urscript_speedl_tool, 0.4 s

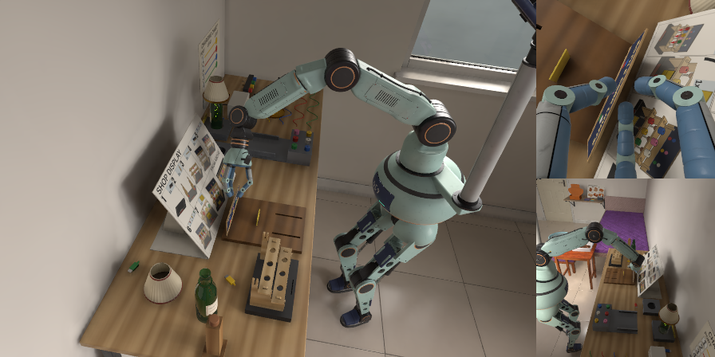R -42 852 884, -6 77 -63, -99 4 14, 24, tips 0 -20 147, 17 10 147, -17 10 147. Base. Camera 971, 6 66 75, 100 -9 0

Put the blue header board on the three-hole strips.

speedl(in_tool([-0.006, 0.009, -0.002, -0.05, 0.02, -0.01]), a=5)
rq_move(212)
set_thumb([0.000, 0.000, 0.000])
set_index([0.000, 0.000, 0.000])
set_middle([0.000, 0.000, 0.000])
set_base([0.000, 0.000, 0.000])
